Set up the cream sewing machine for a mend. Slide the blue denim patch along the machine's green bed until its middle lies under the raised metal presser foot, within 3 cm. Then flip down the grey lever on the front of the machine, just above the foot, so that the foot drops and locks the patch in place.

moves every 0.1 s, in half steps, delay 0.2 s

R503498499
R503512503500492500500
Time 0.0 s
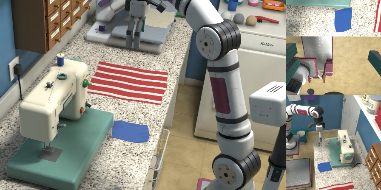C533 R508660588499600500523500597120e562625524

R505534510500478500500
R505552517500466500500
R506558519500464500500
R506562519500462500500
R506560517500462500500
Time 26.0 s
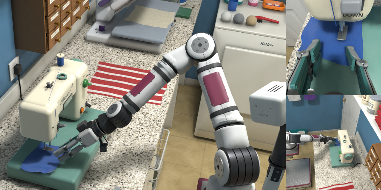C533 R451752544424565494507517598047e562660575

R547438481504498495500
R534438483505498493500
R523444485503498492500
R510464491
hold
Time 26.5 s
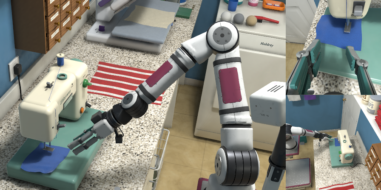C533 R464737540426567495507515599047e574642562

hold
hold
R501476503
R497452508
R488432515
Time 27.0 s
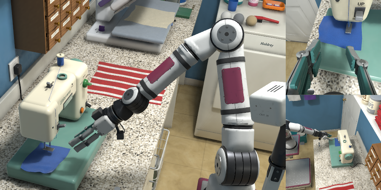C533 R464734539427568494506515599047e576637554

R478430520
R456446520
R440472518
R450502514
R474522507
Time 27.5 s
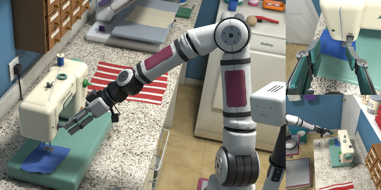C533 R457719544427568494506515599047e575627538

R490526505
R499522502
R503520499
R503520499
R501510498
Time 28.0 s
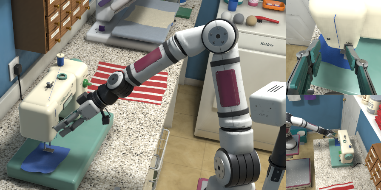C533 R451725545427568495506515599047e567631542

hold
hold
R524496494
R545494489500500500540
R564490483500500500540
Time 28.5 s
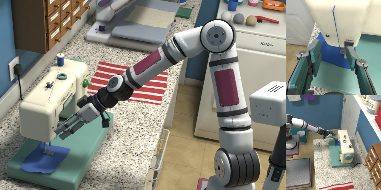C533 R451727545427568495506515599047e567633546

R576490479500498500540
R583490477500498500540
R582492479500500500529
R573492480
R558492483
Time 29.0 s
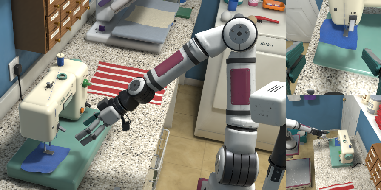C533 R470726540427568495506515599113e582630545

R531494490
hold
hold
hold
hold
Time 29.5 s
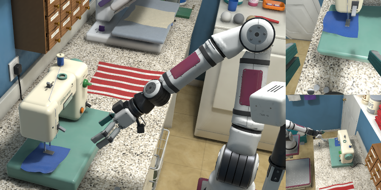C533 R480725537427568495506515599120e594629543

hold
R502498501
hold
hold
hold
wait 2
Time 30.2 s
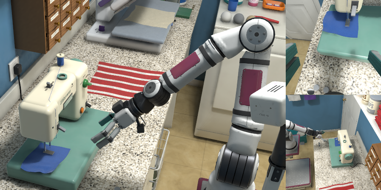C533 R480725538427568494506515599120e594629543

hold
hold
hold
hold
hold
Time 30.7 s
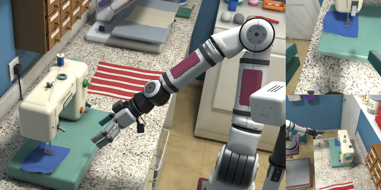C533 R480725538427568494506515599120e594629543

done
